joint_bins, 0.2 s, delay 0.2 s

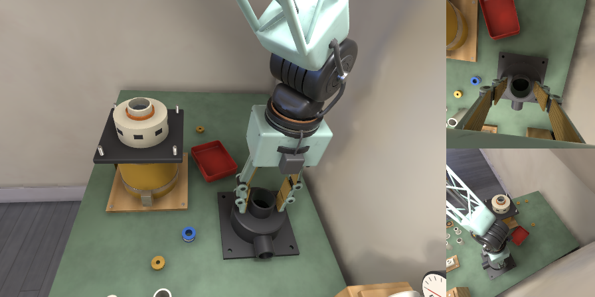R joints 55 56 80 0 44 -54, 564 -751 97, 0 0 -100, 0 -100 0, 78. Torso joints 166. Camera 250 -584 581, 70 -14 -70, -10 -99 9

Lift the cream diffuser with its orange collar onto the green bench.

128 123 127 128 135 132 113 128
